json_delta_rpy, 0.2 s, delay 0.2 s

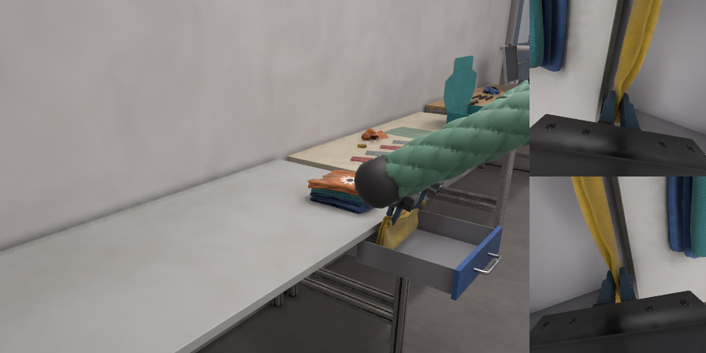R 688 -222 820, 28 3 -96, 96 0 28, 9. L 686 -21 819, 28 -3 -96, -96 -1 -28, 10. Base. Camera 15 1443 1473, 61 -73 -31, -77 -64 0

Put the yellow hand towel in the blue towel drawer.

{"right": {"position": {"x": -20.8, "y": -0.2, "z": -14.7}, "rotation": {"roll": -0.3, "pitch": -2.4, "yaw": 0.0}, "grip": 0.06}, "left": {"position": {"x": -21.4, "y": -0.5, "z": -14.7}, "rotation": {"roll": 0.1, "pitch": -2.3, "yaw": 0.0}, "grip": 0.06}}
